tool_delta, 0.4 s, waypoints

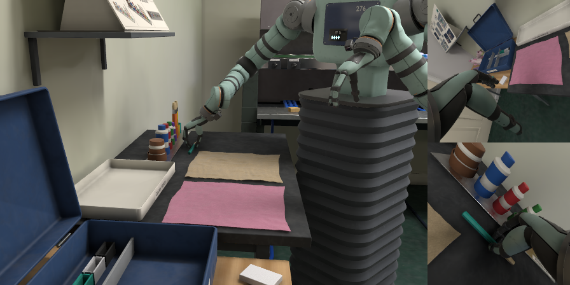R -75 401 1421, 0 100 0, -99 0 11, 6, tips 13 29 104, 17 48 105, 3 48 105. L 313 155 951, 0 100 0, 77 0 64, 81, tips 13 10 103, 18 -89 104, 3 -90 105. Base. Camera 413, 0 26 96, 100 0 0

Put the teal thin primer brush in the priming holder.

R499501490496497496494t501508497i500494498m500497499 L500500500 B500500500
